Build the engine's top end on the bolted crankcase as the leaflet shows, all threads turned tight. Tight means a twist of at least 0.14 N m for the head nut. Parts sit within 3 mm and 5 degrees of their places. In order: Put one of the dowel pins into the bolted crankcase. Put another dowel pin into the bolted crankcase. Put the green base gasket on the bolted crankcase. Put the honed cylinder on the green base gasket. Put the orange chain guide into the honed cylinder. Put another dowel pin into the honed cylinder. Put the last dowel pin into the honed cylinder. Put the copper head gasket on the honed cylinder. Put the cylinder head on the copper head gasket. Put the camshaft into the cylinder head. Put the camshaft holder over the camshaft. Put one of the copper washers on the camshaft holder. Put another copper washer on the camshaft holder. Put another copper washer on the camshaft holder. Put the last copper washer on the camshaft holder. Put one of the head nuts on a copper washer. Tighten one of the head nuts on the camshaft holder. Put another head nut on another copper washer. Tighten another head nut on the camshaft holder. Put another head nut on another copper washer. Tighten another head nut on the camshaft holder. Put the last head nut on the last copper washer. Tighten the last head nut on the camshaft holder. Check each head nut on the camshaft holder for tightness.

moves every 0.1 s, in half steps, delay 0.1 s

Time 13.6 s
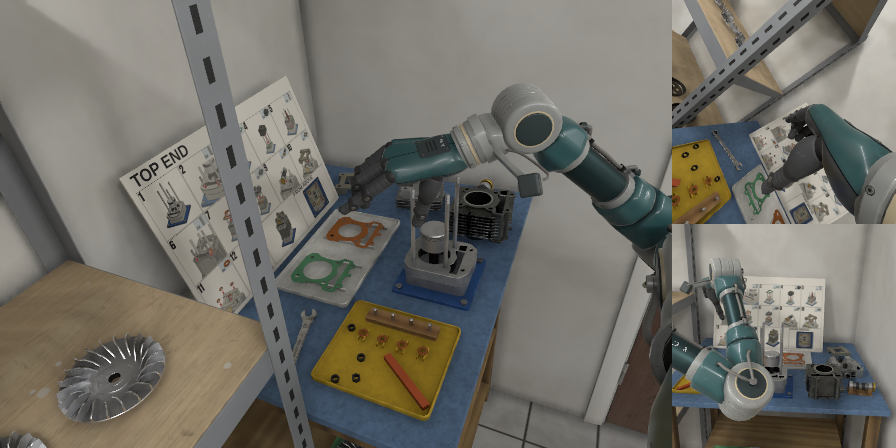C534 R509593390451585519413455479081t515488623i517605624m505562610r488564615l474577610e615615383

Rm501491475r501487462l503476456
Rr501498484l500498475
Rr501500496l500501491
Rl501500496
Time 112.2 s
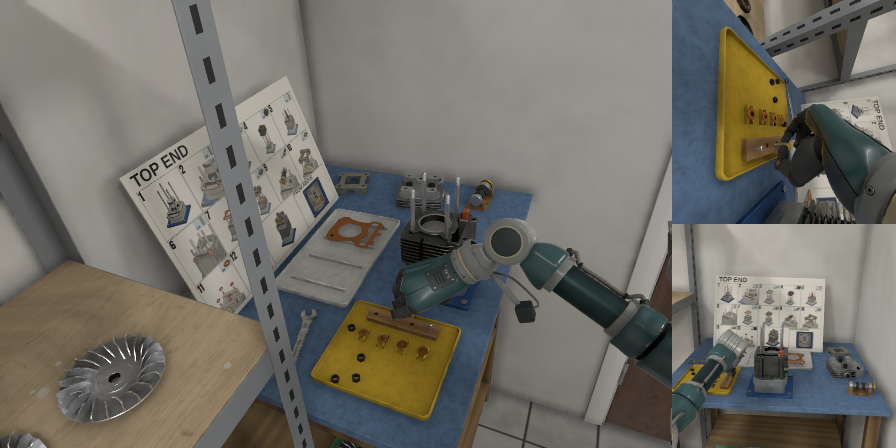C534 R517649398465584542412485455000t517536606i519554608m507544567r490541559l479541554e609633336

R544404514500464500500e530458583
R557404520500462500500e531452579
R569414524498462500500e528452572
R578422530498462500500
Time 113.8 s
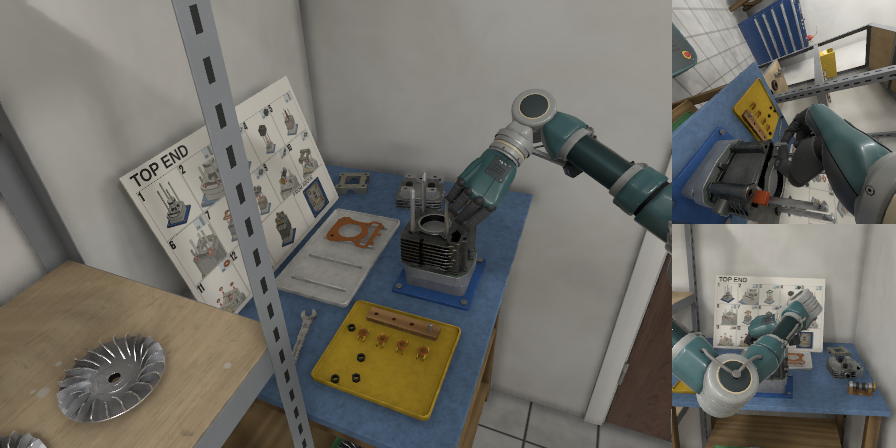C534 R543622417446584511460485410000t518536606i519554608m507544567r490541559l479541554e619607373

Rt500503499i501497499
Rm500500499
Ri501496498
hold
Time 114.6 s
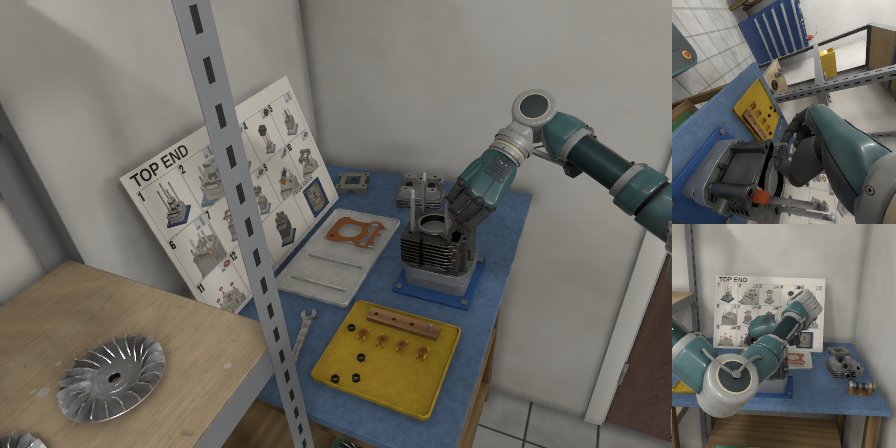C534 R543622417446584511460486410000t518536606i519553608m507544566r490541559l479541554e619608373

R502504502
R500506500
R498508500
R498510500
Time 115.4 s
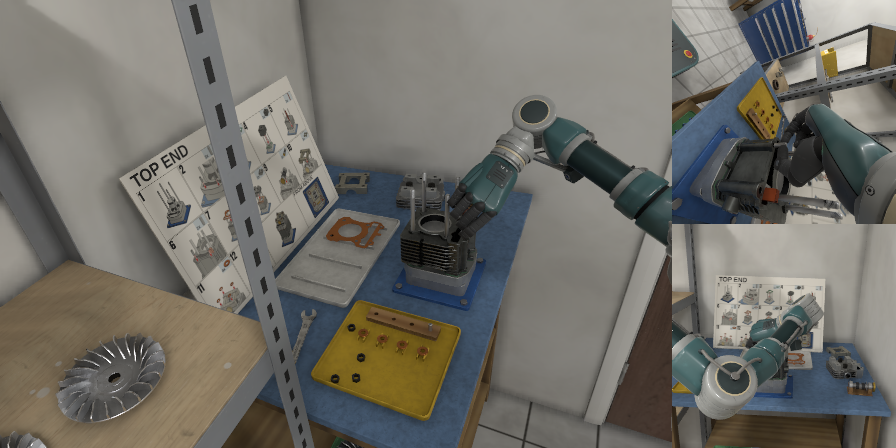C534 R543625418446583510460485410000t518536606i519553608m507544566r490541559l479541554e619608372

R498502500i500497498
R496502497
hold
R497500495
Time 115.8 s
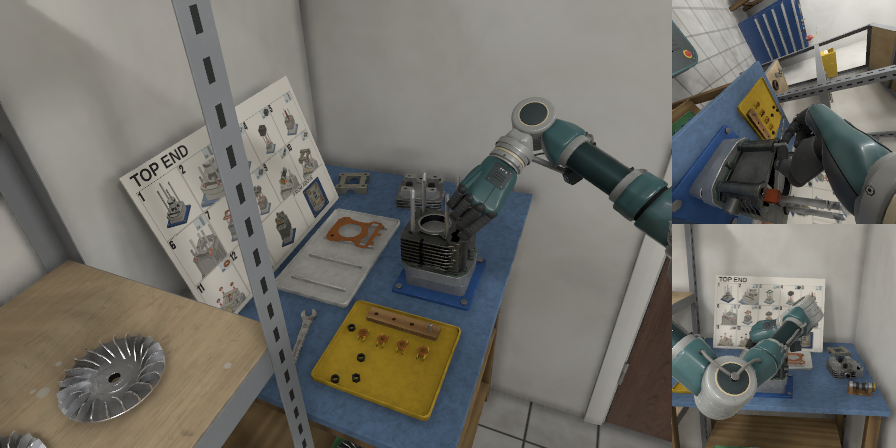C534 R543626418446583510460485410000t518536606i519553608m507544566r490541559l479541554e619609372

hold
Rt500502499
Ri500498499m500500501
hold
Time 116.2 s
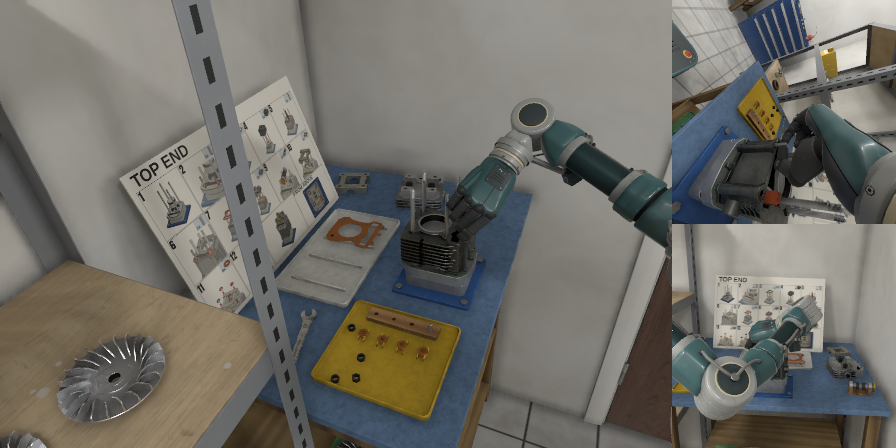C534 R543626417446583510460485410000t518536606i519553608m507544566r490541559l479541554e619609372

Rr500500501
Rt501503499l500500501
hold
hold
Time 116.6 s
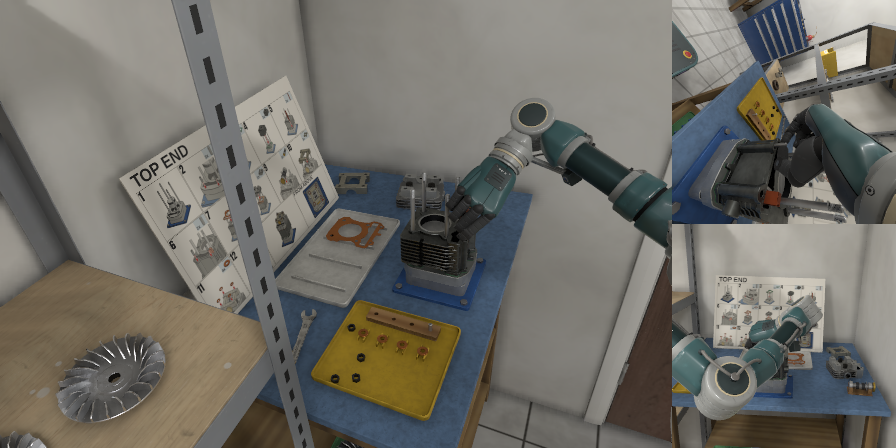C534 R543626417446583510460485410000t518536606i519554608m507544567r490541560l479541554e619609372

hold
hold
hold
R500500500
R502500502
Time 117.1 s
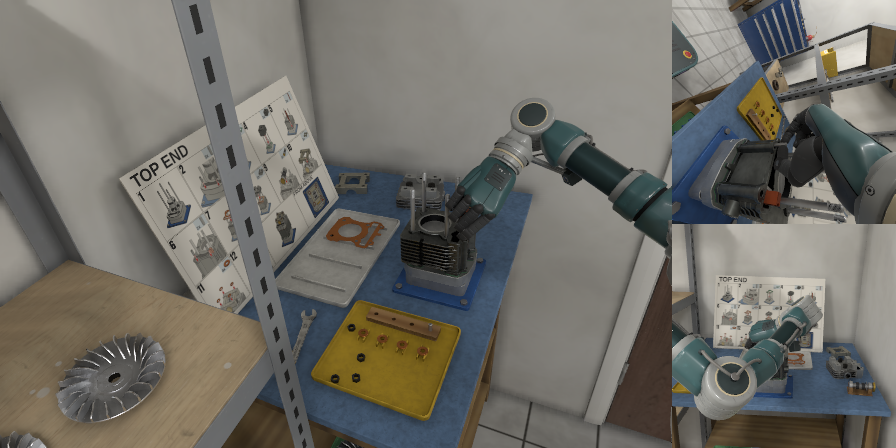C534 R543626417446583510460485410000t518536606i519554608m507544567r490541560l479541555e619609372

hold
R500502500
R500504498i501497498
R500504498r499501499l500500499
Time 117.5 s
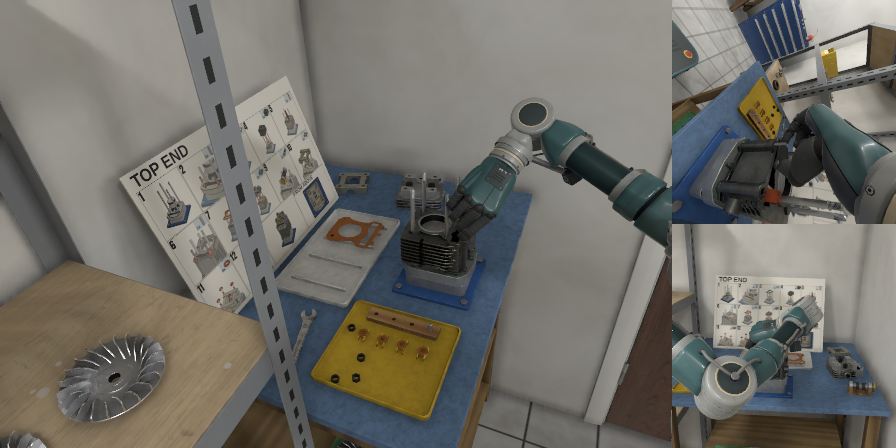C534 R543626418446583510460485410000t518536606i519554608m507544567r490541560l479541555e619609372

R498504498m500501499
hold
R498502498
R498502500
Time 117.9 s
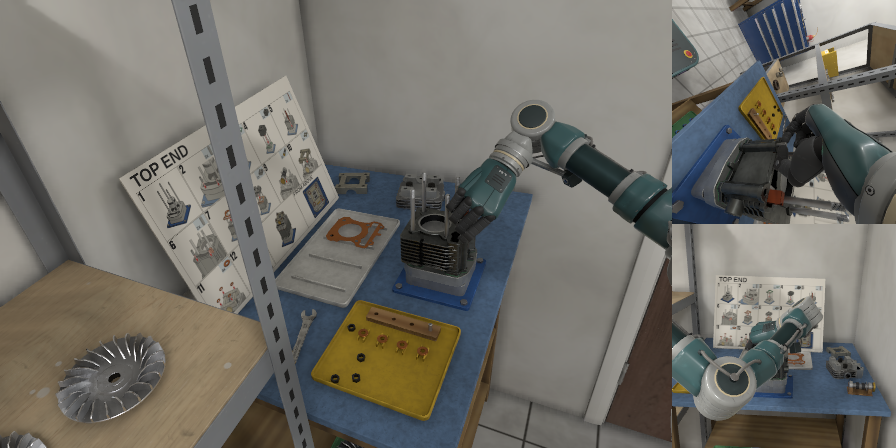C534 R543627418446583510460485410000t518536606i519554608m507544566r490542560l478541554e619609372

hold
hold
Ri500498499
Rt500501500i500499500
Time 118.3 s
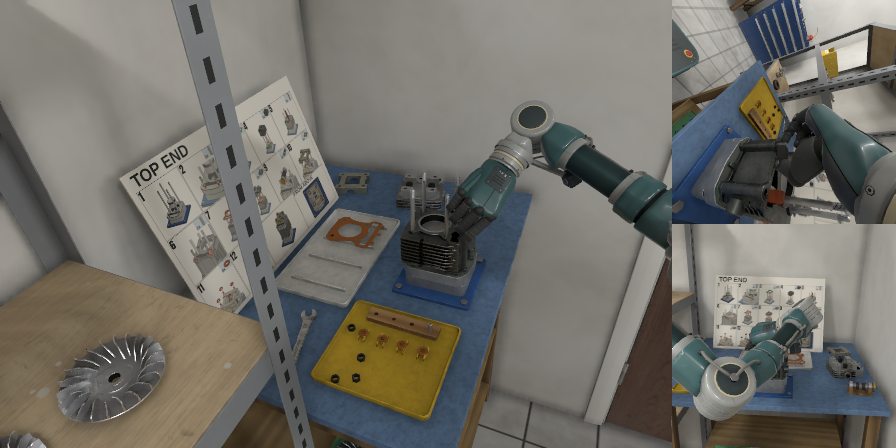C534 R543627418446583510460485410000t518536606i519554608m507544566r490542560l478541554e618609372

Rt500499500i500501500
Rt500498500i500501500
Rt500498500i500502500
Rt500497500i500503499
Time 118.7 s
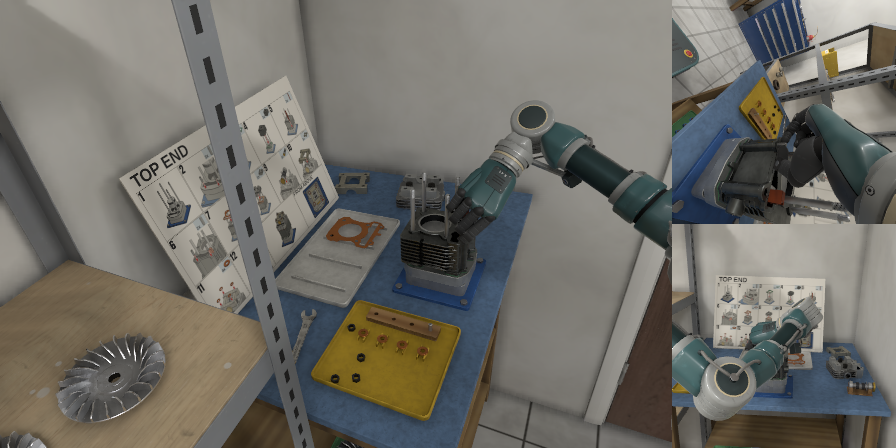C534 R543627418446583510460485410000t518535607i519555608m507544566r490542560l478541554e618609372

Rt500495500i499507499m500500501r500500501l500500501
Rt500497500i499507500m500499504r500499503l500499502
Rm500499505r500499505
Rm500500505l500499503
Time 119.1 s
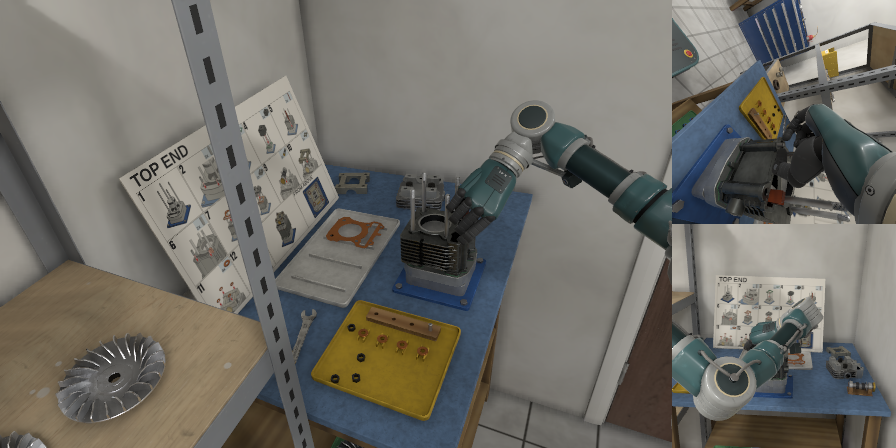C534 R543627418446583510460485410007t518530606i518561607m507544568r490541561l478541555e618609372

R498496498m499500504r500499503l500499504
R501484496r500500502l500499504
R505470495r500500501l501499504
R507470495m500500501l501500503e511482508
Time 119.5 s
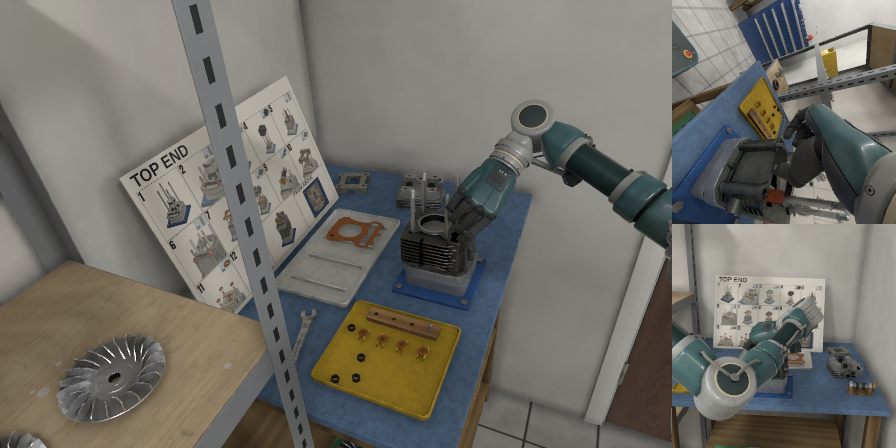C534 R543626418446583510460485410008t518531606i518563608m506544573r490540565l478539559e619609372

R505476495l501500500e515478509
R503486494l500500499e513480506
R501492496e511484506
Rl500500499
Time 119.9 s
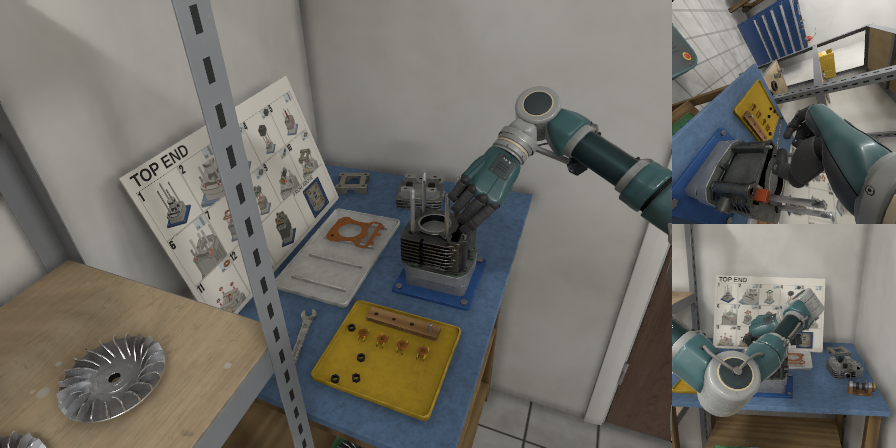C534 R544621417446584510460485410008t518531606i518563608m506543574r490540566l479539561e621605373

hold
hold
R516492480500510500500
R522488457500520500500
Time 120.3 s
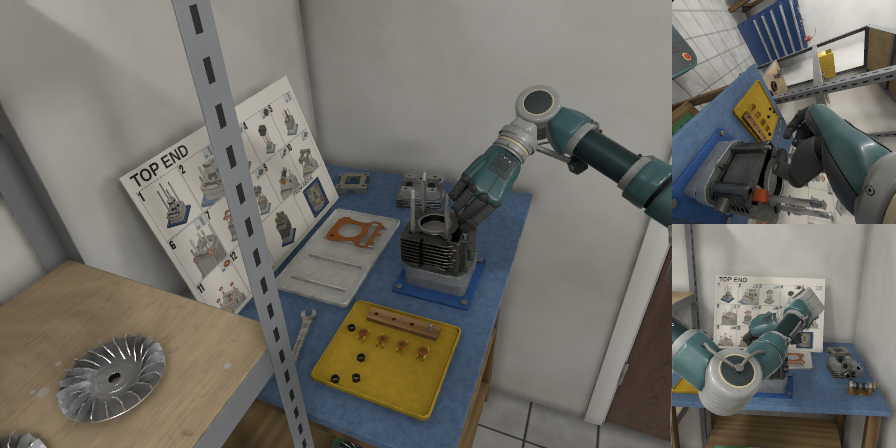C534 R544620417446584510460485410008t518531606i518563608m506543574r490540566l479539560e622604373

R492502433502532500500
R447524422502542500500
R421550429500546500500
R416570445500546500500
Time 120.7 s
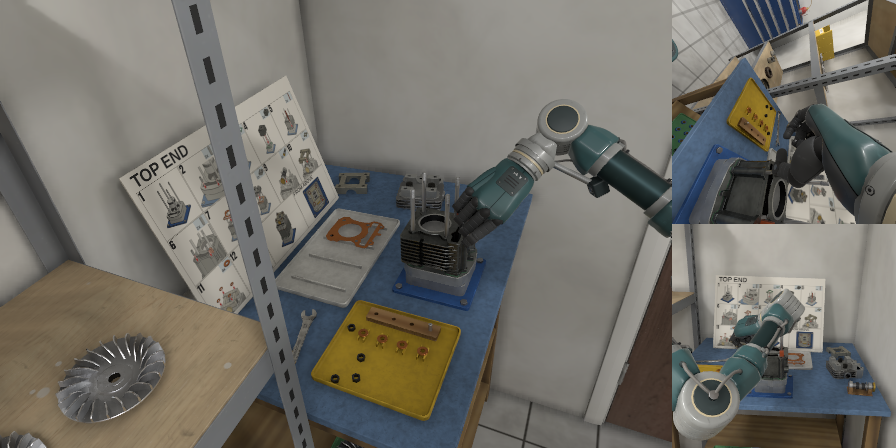C534 R542622406450584522441485421008t518531606i518563608m506543574r490540566l479539560e627612360

R426590460500546500500
R442598471502546502500
R463590479502538502500
R480574486502530500500
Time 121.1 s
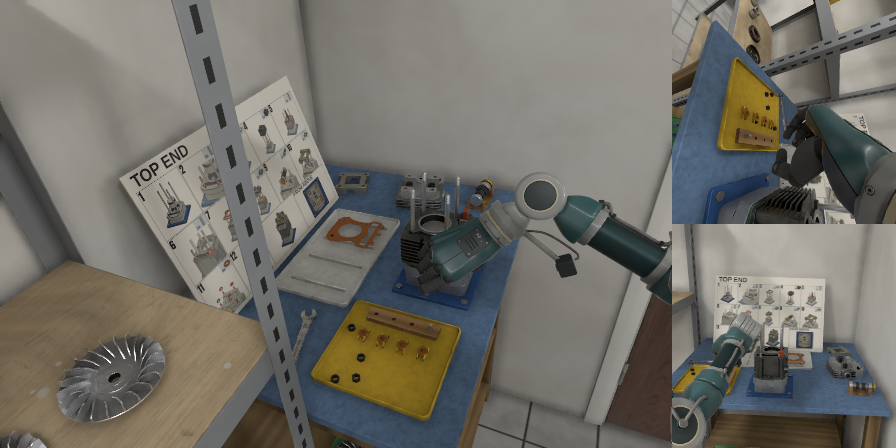C534 R527639397460584537417485446008t518531606i518563608m506543574r490540566l479539560e623623344

R491548494502518500500
R496522497500508500500
R500508498500502500500
hold
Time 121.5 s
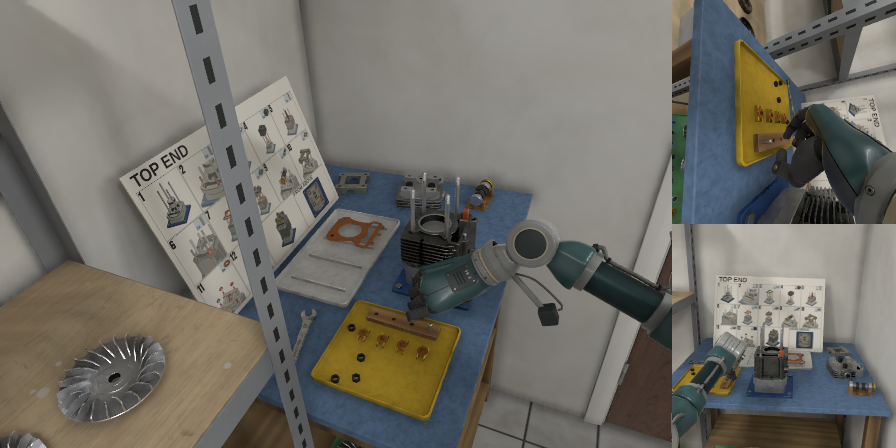C534 R525650396466584543410485459008t518531606i518563608m506543574r490540566l479539560e621627335

R498500498
hold
hold
hold
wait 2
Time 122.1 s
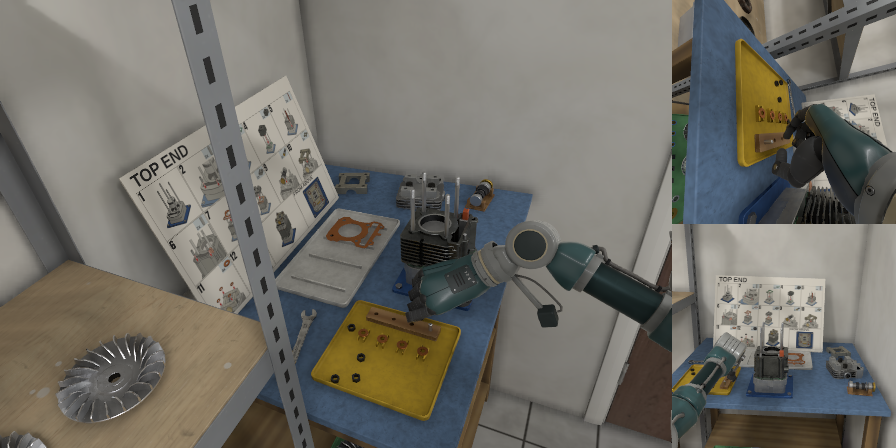C534 R525650396466584543410485459008t518531606i518563608m506543574r490540566l479539560e621627334

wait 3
R501502494
R502506488
R500506488
R499504492
R499504496500502500500
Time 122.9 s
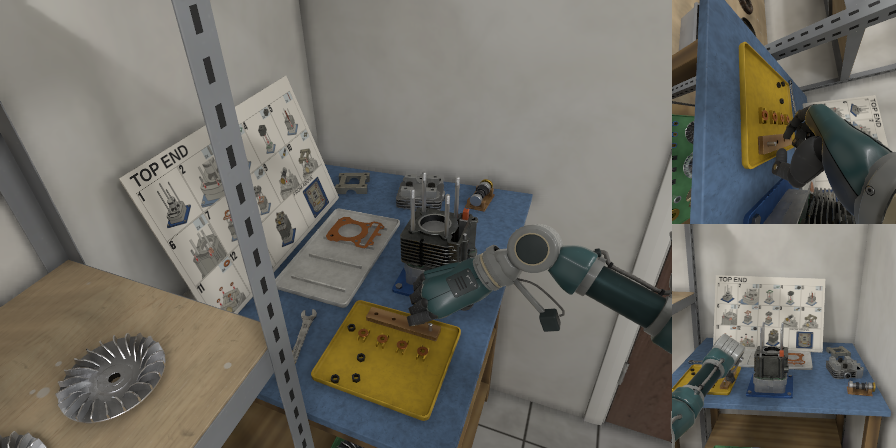C534 R525651395466584543410485459008t518531606i518563608m506543574r490540566l479539560e621627333

R498508498
R498510498
R500514498
R500514498
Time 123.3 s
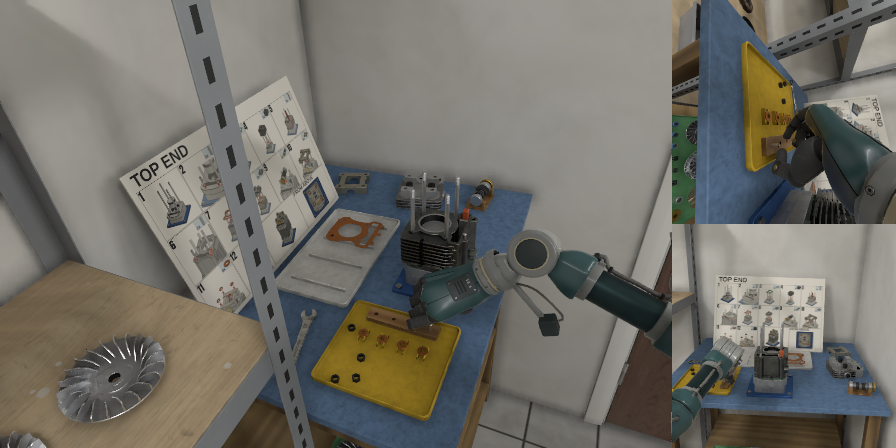C534 R525653394466584543410485459008t518531606i518563608m506543574r490540566l479539560e621628332

R500514498
hold
hold
hold
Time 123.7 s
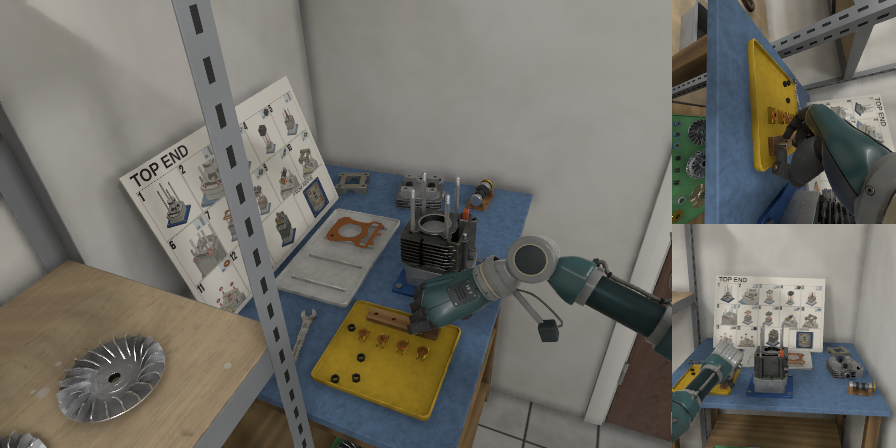C534 R525656394467584543410485459008t518531606i518563608m506543574r490540566l479539560e621628331

Rt500505500i500495500
hold
Ri500495500
Ri501495500
Rt500501500i501495500
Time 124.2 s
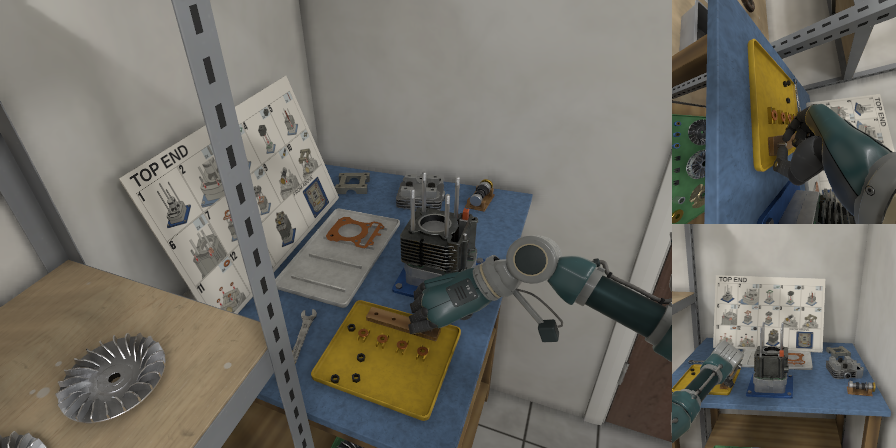C534 R525656394467584543410485459001t518535607i518559608m506543574r490540566l479539560e621628331

Rt500501500i501494500
Rt499502500i500495499
Rt500500499i500498498
Rt500502498i500498498m500500497r500500497l501500498
